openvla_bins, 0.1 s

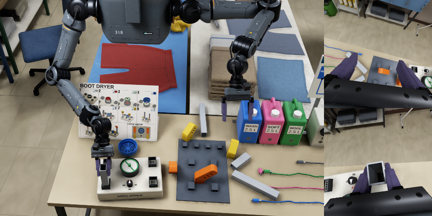R -256 286 1669, 4 100 6, -100 4 -3, 33. L 303 40 1528, 1 99 10, -100 2 -2, 94. Base. Camera 2383, 0 -72 -69

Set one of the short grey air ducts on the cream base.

128 130 130 128 128 128 0 128 128 128 128 128 128 255 128 128 128
